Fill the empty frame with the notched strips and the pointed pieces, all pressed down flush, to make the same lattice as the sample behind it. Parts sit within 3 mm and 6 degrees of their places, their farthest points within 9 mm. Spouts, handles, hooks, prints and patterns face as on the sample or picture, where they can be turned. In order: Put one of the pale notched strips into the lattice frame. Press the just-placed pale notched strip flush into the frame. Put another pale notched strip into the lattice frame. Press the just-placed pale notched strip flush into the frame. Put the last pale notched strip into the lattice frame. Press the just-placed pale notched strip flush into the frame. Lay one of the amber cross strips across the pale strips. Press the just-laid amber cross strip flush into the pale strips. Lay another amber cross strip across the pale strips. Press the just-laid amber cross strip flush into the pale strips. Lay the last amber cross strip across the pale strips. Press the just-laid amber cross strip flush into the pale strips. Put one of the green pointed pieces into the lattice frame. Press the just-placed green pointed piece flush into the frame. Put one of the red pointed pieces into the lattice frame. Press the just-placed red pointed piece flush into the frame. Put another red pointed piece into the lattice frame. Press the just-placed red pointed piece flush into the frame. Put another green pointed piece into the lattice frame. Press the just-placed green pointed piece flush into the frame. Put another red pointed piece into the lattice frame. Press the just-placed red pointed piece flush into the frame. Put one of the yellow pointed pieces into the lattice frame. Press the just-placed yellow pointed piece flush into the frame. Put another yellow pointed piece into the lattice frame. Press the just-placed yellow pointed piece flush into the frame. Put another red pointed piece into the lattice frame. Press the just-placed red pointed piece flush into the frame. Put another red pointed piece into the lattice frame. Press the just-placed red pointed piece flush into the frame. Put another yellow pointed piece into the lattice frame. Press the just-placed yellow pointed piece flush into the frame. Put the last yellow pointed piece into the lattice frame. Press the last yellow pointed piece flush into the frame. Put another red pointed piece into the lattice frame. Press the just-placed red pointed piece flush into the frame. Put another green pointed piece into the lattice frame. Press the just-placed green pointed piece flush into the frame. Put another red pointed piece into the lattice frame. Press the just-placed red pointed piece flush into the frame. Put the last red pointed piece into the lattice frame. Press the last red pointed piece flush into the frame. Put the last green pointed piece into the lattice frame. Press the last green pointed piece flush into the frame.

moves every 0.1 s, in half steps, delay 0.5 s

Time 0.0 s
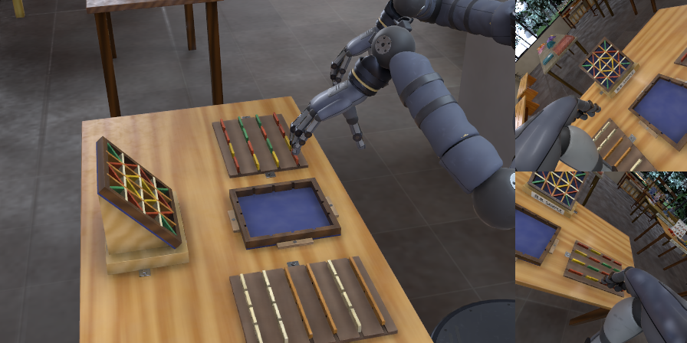C532 R560687642500600500400500509096t515488623i521606624m504606625r487607622l472604602e616664710 L530667534500600500600500491096t515512623i521394624m504394625r487393622l472396602e591659471

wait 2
Li501500500r500511501l500502501
Li502500500m501500500r500542494l502524507
Li502500500m502500500r502564467l506554496
Lr503552448l507562468
Lr502524453l504538454
Li501500500l502512463
Ll500499483
Lr500500498
Lr500500499
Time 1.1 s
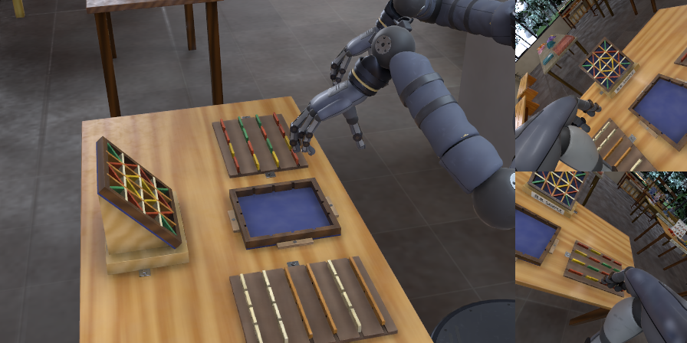C532 R560687642500600500400500509096t515488623i521606624m504606625r487607622l472604602e616664710 L530667534500600500600500491096t515512623i523395624m505394625r488436614l474422609e591659471

Ri501500500r500489501l500498501
Ri502500500m501500500r500458494l502476507 Ll501500499
Rm502500500r502436467l506446496
Rm502500500r503448447l507438468
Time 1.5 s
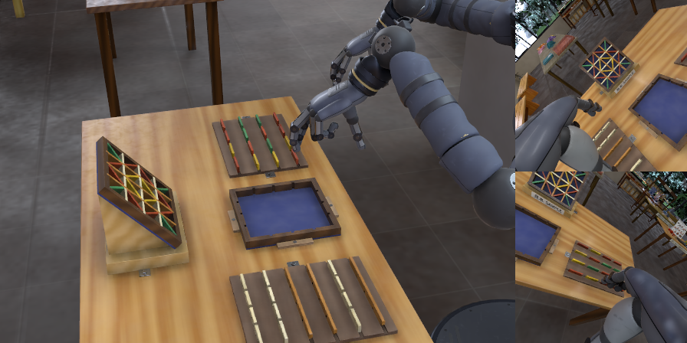C532 R560686642500600500400500509096t515488623i521606624m504606625r487607622l472604602e616664710 L530667534500600500600500491096t515512623i524395624m506394625r490460568l478461562e591659471

Ri501500500r502476456l504462454
Rl502488462
Rl500500484
Rt500501500i500499500m500499500r500501495l501500494 Lt500499500i500501500m500501500
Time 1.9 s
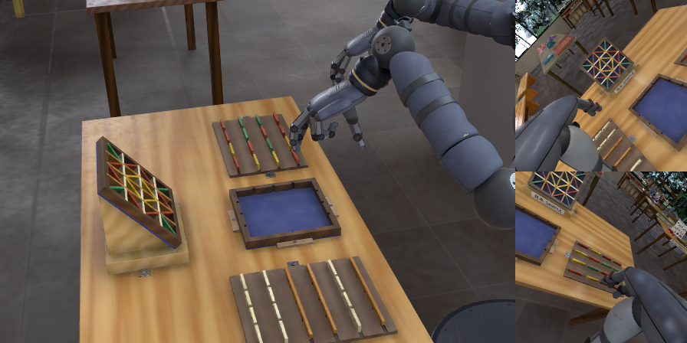C532 R560686642500600500400500509096t515488623i522605624m504606625r487578620l473590608e616664710 L530667534500600500600500491096t515512623i524395624m506394625r490460567l479461560e591659471

Rt500509501i500488501m500491500 L500498500t500491501i500512501m500509500
R500498500t500511501i500485501m500488500 Lt500488501i500515501m500512500
Rt500515501i500487500m500488500 L500498500t500486501i500513500m500512500
R500498500t500512500i500489500m500488500 Lt500489500i500512500m500512500
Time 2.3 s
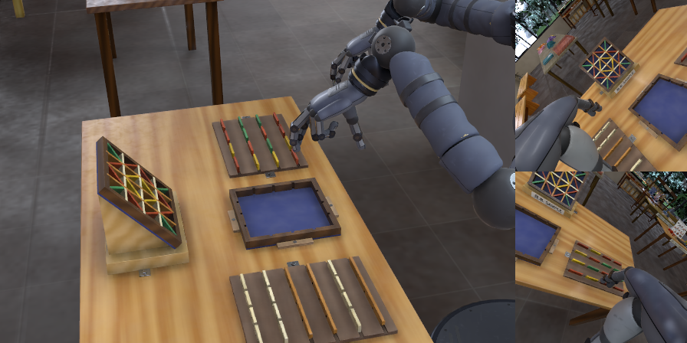C532 R560686642500600500400500509096t515488623i524605624m506606625r490540571l478539563e616664710 L530667534500600500600500491096t515512623i524395624m506394625r490460567l479461560e591659471

Rt500513500i500488500m500488500 Lt500489500i500512500m500512500
Rt500513500i500487500m500488500 Lt500487500i500513500m500512500
Rt500513500i500488500m500488500 Lt500487500i500512500m500512500
Rt500511500i500488500m500488500 Lt500489500i500512500m500512500 B501500500
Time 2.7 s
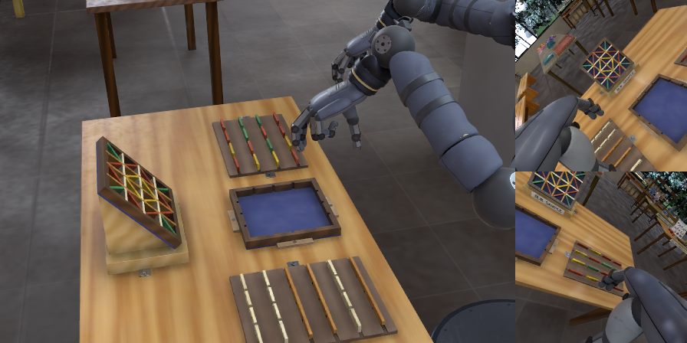C532 R560686642500600500400500509082t515497624i524592625m506597625r490540566l479539559e616664710 L530667534500600500600500491082t515502624i524408625m506403625r490460567l479461560e591659471

Rt500509500i500493500m500488500 Lt500490500i500507500m500512500 B509500500
Rt500509500i500495500m500493500 Lt500491500i500505500m500507500 B524500500
Rt500503500i500497500m500495500 Lt500497500i500503500m500505500 B539500500
Rt500503500m500497500 Lt500496500m500503500 B548500500
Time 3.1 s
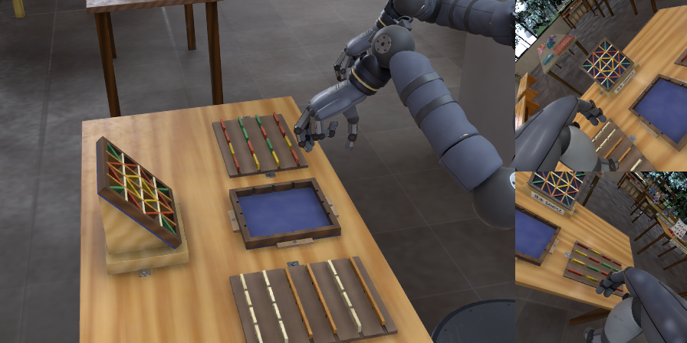C532 R560686642500600500400500509048t515515624i524576625m506580625r490540566l479539559e616664710 L530667534500600500600500491049t515486624i524424625m506420625r490460567l479461560e591659471

Rt500502499m500498499 Lt500498499m500502499r500499499 B549500499
Rt501509498i500495499m500495498r500500498l500501499 Lt501490498i499505499m500505498r500499498l500500498 B542500499
Rt500502500i500499500m500499500r500500499l500501500 Lt500498500i500501500m500501500r500500499l500501500 B528500500
Rt500505499i500497499m500497499r500500498l500500499 Lt500495499i499503499m500503500r500500499l500500499 B512500501
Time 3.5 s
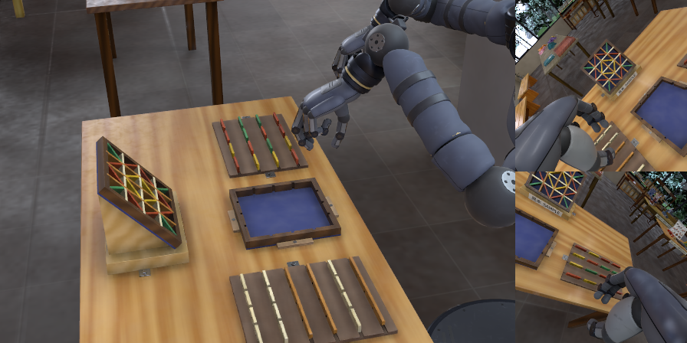C532 R555685642499600500400499509029t515525624i524568625m506569625r490540566l479539559e611664710 L525666534499600500600501491030t515476625i524432625m506431625r490460567l479461560e586659472

Rt499497501i500502500m500502501r500500501l500500501 Lt499503501i500498500m501498501r500500501l500500501 B501500510
B498500527
R502498496 L504498496 B499500545
B500500556
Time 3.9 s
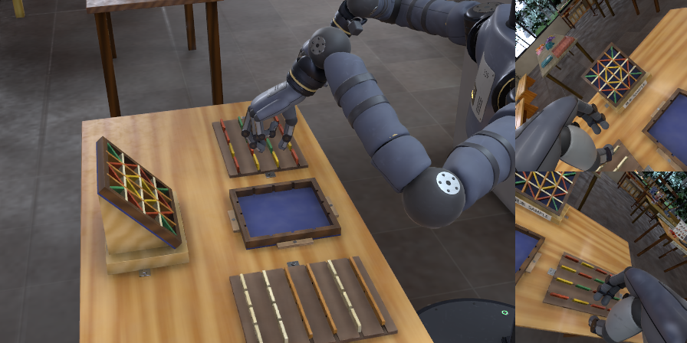C532 R533687645501600500400501510020t516530623i524565625m506565624r490540565l479539559e591664712 L502668536500600500600500490020t516470623i523436625m506435624r490460565l479461559e566659474

Lt500501500 B500500561
L502500498 B500500559
B500500551
L501498502 B500500537
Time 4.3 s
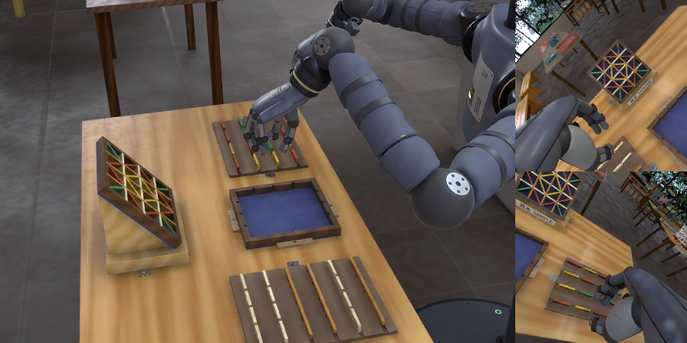C532 R529686636500600500400500502023t515528624i524566625m506566625r490540566l478539559e579664708 L507666526500600500600500498023t515472624i523434625m507434625r490460566l478461559e572659468

B500500519
L497500503
R501500504 L498500506
hold
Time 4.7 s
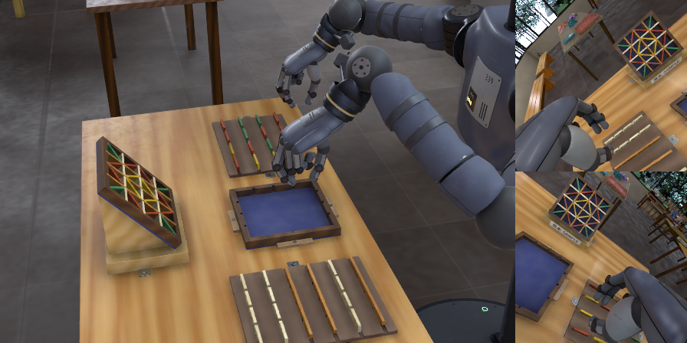C532 R522686616500600500401500486023t515528624i524566625m506567625r490540566l478539559e563664697 L518667504500600500599500514024t515472624i523434625m507433625r490460566l478461559e589659459

hold
hold
hold
hold
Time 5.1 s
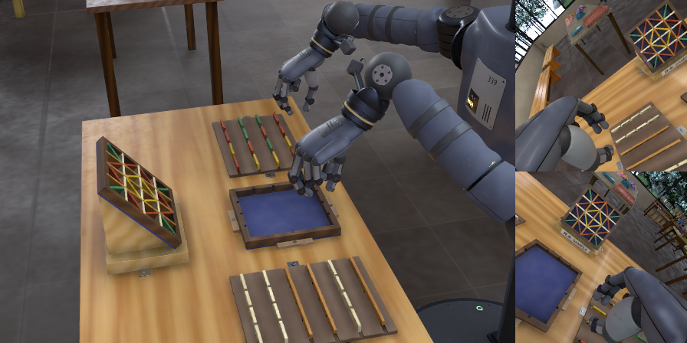C532 R520686610500600500402500481023t515528624i524566625m506567625r490540566l478539559e555664691 L522667498500600500598500519024t515473624i523434625m507433625r490460566l478461559e598659455

E497501
E481505
E458510
E444513
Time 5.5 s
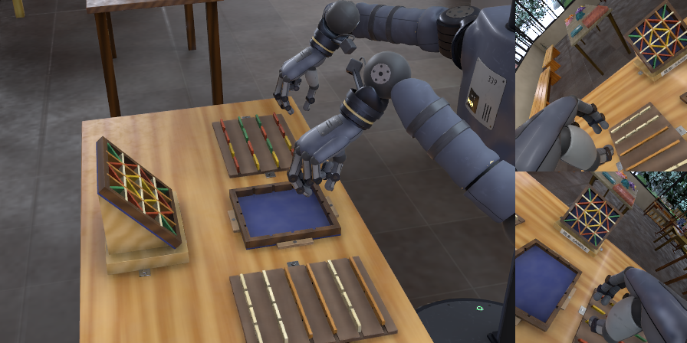C532 R521686610500600500402500481023t515528624i524566625m506567625r490540566l478539559e555664691 L522667498500600500598500519024t515473624i523434625m507433625r490460566l478461559e598659455

E450512
hold
hold
hold
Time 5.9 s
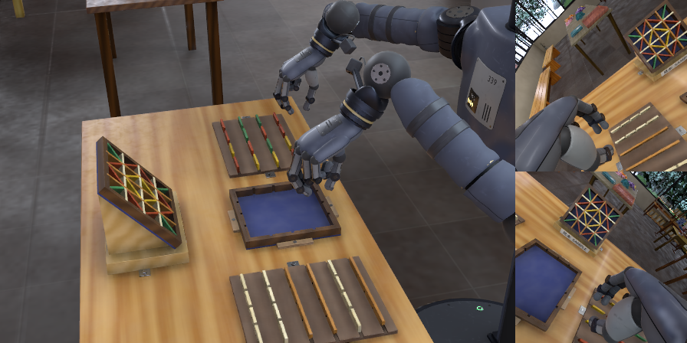C532 R521686610500600500402500481023t515528624i524566625m506567625r490540566l478539559e555664691 L522667498500600500598500519024t515473624i523434625m507433625r490460566l478461559e598659455

hold
hold
hold
hold
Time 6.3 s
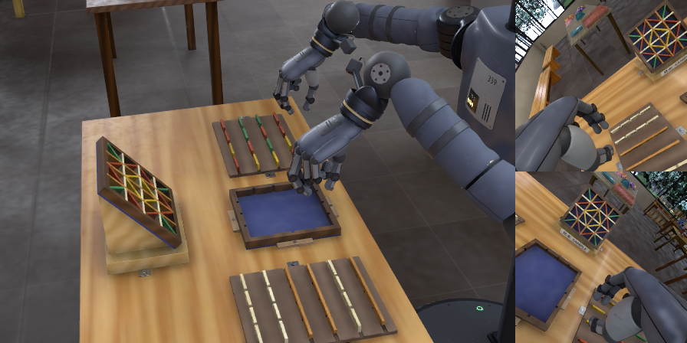C532 R521686611500600500402500481023t515528624i524566625m506567625r490540566l478539559e555664691 L522667498500600500598500519024t515473624i523434625m507433625r490460566l478461559e598659455

R493508507500498500500 L494514497
R486516517498494500500 L488532495
R482522527494484501500 L479554492500498500500
R479526530490472503500 L471572489
R477528532488468503500 L465586487500496500500
R475528534486466503500 L463592485
R473530534486466505500 L463594485500496500500
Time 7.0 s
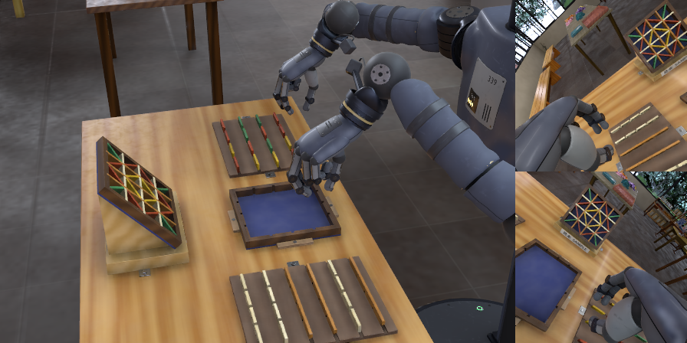C532 R520687611500600500402500480023t515528624i524566625m506567625r490540566l478539559e556664692 L522668498500600500598500519024t515473624i523434625m507433625r490460566l478461559e598660455

R473530534488466505500 L463592485
R475530534488466505500 L465588487500498502500e497528508
R475530534486466505500 L469580487500496502500
R473530534488466505500 L477560490
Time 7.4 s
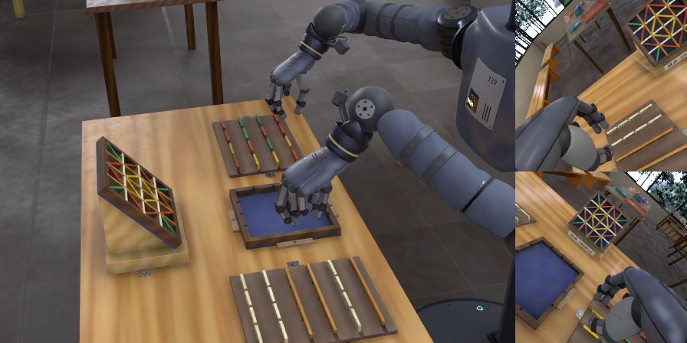C532 R516692617499600494407497463023t515528624i524566625m506567625r490540566l478539559e567666702 L516683496500600500598500521024t515473624i523434625m507433625r490460566l478461559e599666456

R473528534488464505500 L484538495
R473530534488464503500 L492518497
R473530532488466503500
R475528530488466505500
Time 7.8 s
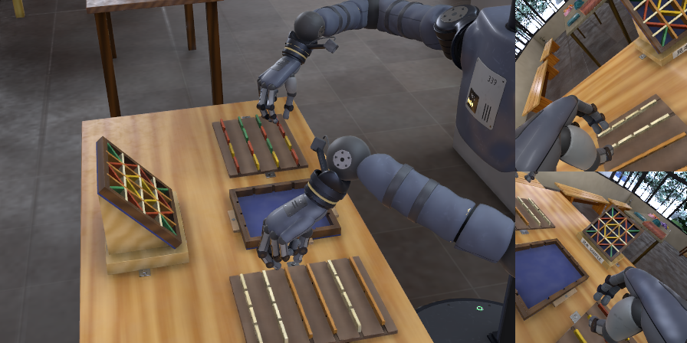C532 R510699624499599483420490441023t515528624i524566625m506567625r490540566l478539559e578666710 L507704492500600500597500523024t515473624i523434625m507433625r490460566l478461559e599674457

R477526528490468505500
R480524524492480503500
R484518519496490502500
R493510511
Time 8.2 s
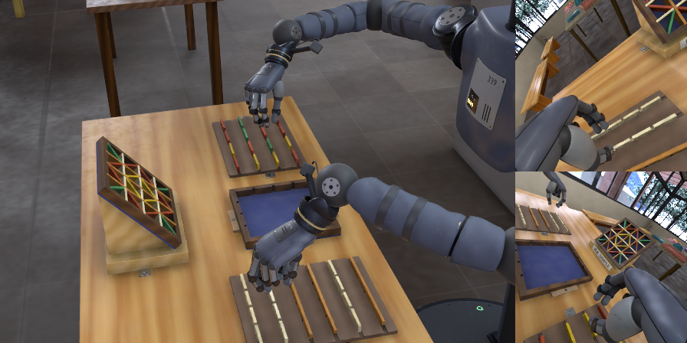C532 R503706632503596473441480422023t515528624i524566625m506567625r490540566l478539559e579670709 L503713491500600500597500524024t515473624i523434625m507433625r490460566l478461559e598677459

hold
hold
hold
L500510500
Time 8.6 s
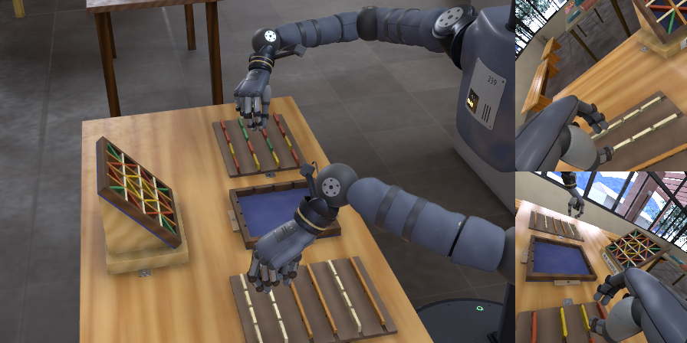C532 R498712638506594466457472414023t515528624i524566625m506567625r490540566l478539559e575675706 L503713491500600500597500524024t515473624i523434625m507433625r490460566l478461559e598677459

L500524500
L500538500
L500544500
L500540500498500500500
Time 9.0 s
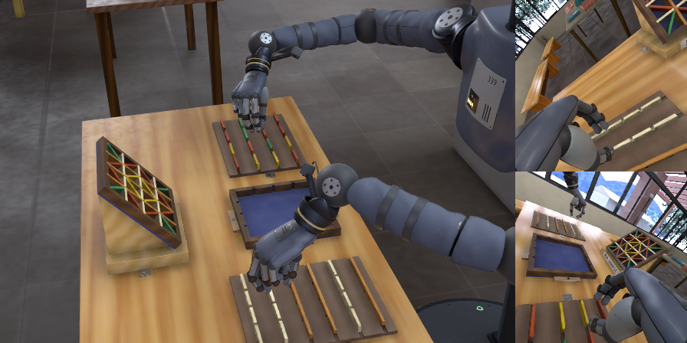C532 R498713639507594466458472414023t515528624i524566625m506567625r490540566l478539559e575675706 L504713491500600500597500524024t515473624i523434625m507433625r490460566l478461559e598677459

L502528500
L500514500
hold
hold
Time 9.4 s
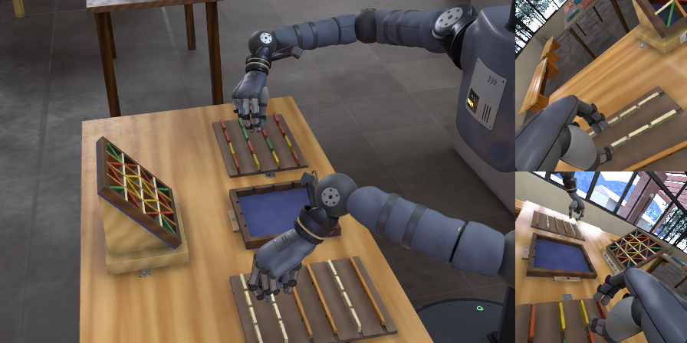C532 R498713639506594466458472414023t515528624i524566625m506567625r490540566l478539559e575675706 L503721491500600500597500524024t515473624i523434625m507433625r490460566l478461559e599680459

hold
L502514502502500500500t500495500i500503500m500505500
L502528502
L500530500i500503500m500505500
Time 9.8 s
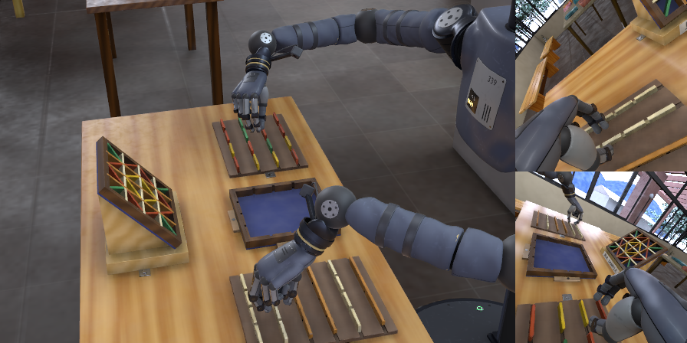C532 R498713639506594466458472414023t515528624i524566625m506567625r490540566l478539559e575675706 L503725491500600499597500524024t515473624i523434625m507433625r490460566l478461559e599682460

L500522500t500496500i500503500m500505500
L500512500t500496500i500503500m500505500
Li500503500m500505500
L500502500t500496500i500504500m500505500
Lt500495500m500505500
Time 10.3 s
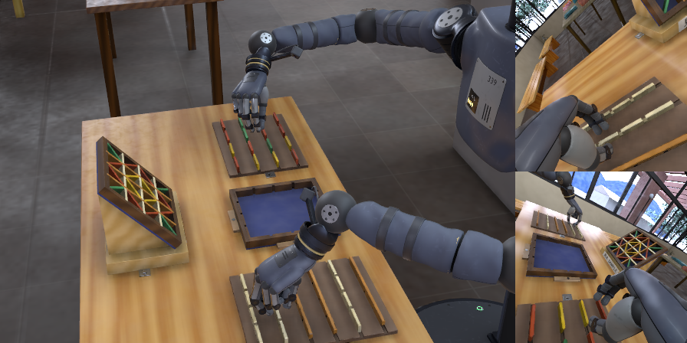C532 R498713639506594466458472414023t515528624i524566625m506567625r490540566l478539559e575675706 L504728491500600500597500524016t515469624i523437625m507438625r490460566l478461559e600684460

Lt500495500i500504500m500505500
Lt500499500i500504501m499500500
Li500504500
Li500505500
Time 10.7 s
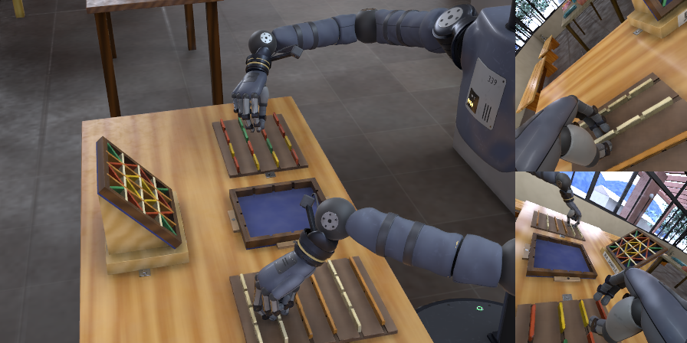C532 R498713639506594466458472414023t515528624i524566625m506567625r490540566l478539559e575675706 L504730491500600500597500524009t515465624i523440625m507443625r490460566l478461559e600684460

Lt501494498i500501499m500504498
L500506500500500498500t501489497i499502498m500507497r500500497l501499498
Lm500506498
L500506498i499503499r500500497l501500497
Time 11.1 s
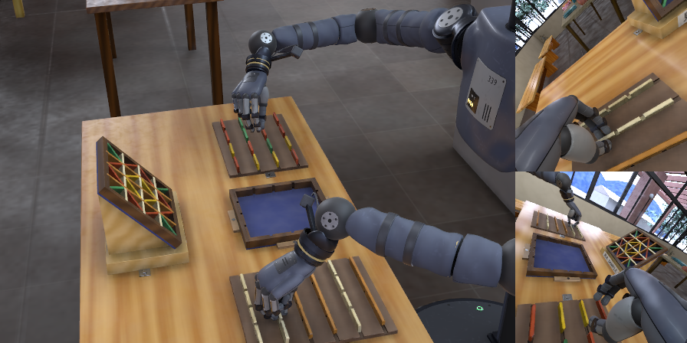C532 R498713639506594466458472414023t515528624i524566625m506567625r490540566l478539559e575675706 L503730491500600500597500524005t515464625i523444625m507446626r490460566l478461559e600684460

Lr500500497l500500498
Ll500500498
Lr500500497l500500498
L500504498
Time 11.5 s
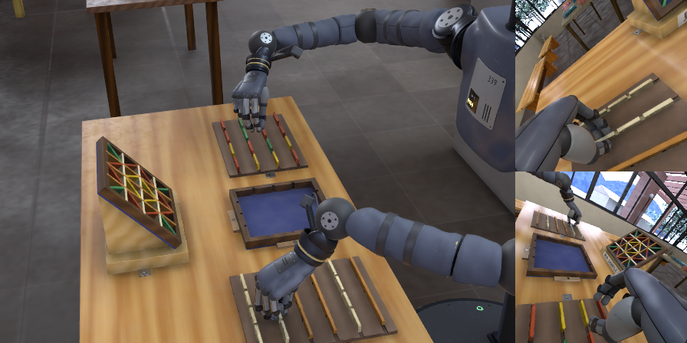C532 R498713639506594466458472414023t515528624i524566625m506567625r490540566l478539559e575675706 L503730491500600500597500524003t515464625i524446625m506446625r490460565l479461559e600684460

L500490498r500499497l500499498
L500472502
L499446512e488474497
L500434528t501492498r500499499l500499499
L497450558500500498500
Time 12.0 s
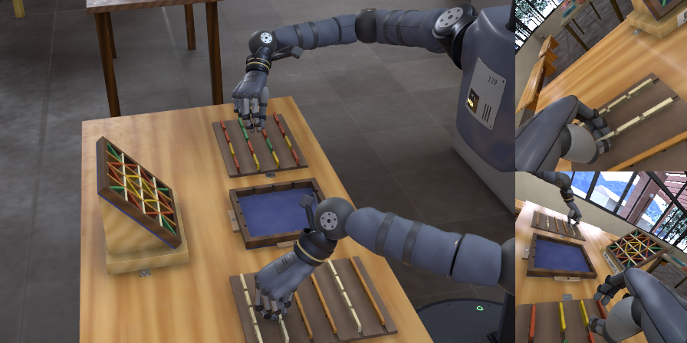C532 R498713639506594466458472414023t515528624i524566625m506567625r490540566l478539559e575675706 L503730491501600500597499524002t515463625i523446625m506446626r490460561l479460555e599684460

L495476584
L494492596
L494496598500500498500
L496496598
